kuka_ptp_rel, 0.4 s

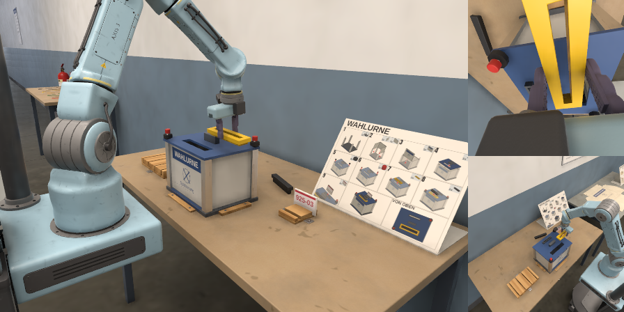R joints -36 26 -38 116 13 47 60, 504 55 1056, 8 2 -100, -100 0 -8, 43. Torso joints 587. Camera -97 -738 1297, 58 76 -31, 80 -60 1

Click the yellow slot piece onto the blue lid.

PTP_REL {A1 -14.22, A2 -2.33, A3 -1.98, A4 0.03, A5 -3.37, A6 0.72, A7 14.85}
GRIP(33.2)
